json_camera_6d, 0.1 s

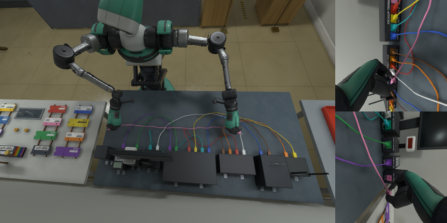R -345 99 922, -59 56 59, 38 83 -41, 4, tips 15 33 124, 16 59 126, 7 45 63, -10 43 56, -22 42 51. L 392 111 850, 66 59 46, 50 -80 33, 3, tips 15 -34 124, 16 -60 126, 7 -45 63, -10 -43 57, -22 -42 51. Base. Camera 939, -8 -41 -91
{"right": {"position": [-0.345, 0.099, 0.922], "rotation": [0.714, 0.015, 0.700, 0.382, 0.829, -0.408], "gripper": 0.004, "thumb": [0.015, 0.033, 0.124], "index": [0.016, 0.059, 0.126], "middle": [0.007, 0.045, 0.063], "ring": [-0.010, 0.043, 0.056], "little": [-0.022, 0.042, 0.051]}, "left": {"position": [0.392, 0.111, 0.850], "rotation": [-0.564, -0.012, 0.826, 0.496, -0.805, 0.327], "gripper": 0.003, "thumb": [0.015, -0.034, 0.124], "index": [0.016, -0.060, 0.126], "middle": [0.007, -0.045, 0.063], "ring": [-0.010, -0.043, 0.057], "little": [-0.022, -0.042, 0.051]}, "base": [0.000, 0.000, 0.000]}

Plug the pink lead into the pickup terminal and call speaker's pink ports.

{"right": {"position": [-0.347, 0.109, 0.916], "rotation": [0.659, -0.079, 0.748, 0.529, 0.755, -0.387], "gripper": 0.000, "thumb": [0.017, 0.049, 0.119], "index": [0.019, 0.042, 0.120], "middle": [0.007, 0.045, 0.062], "ring": [-0.010, 0.043, 0.056], "little": [-0.021, 0.041, 0.051]}, "left": {"position": [0.351, 0.121, 0.847], "rotation": [-0.501, -0.099, 0.860, 0.625, -0.729, 0.280], "gripper": 0.000, "thumb": [0.017, -0.048, 0.120], "index": [0.019, -0.045, 0.121], "middle": [0.007, -0.045, 0.063], "ring": [-0.011, -0.043, 0.056], "little": [-0.021, -0.041, 0.052]}, "base": [0.000, 0.000, 0.000]}
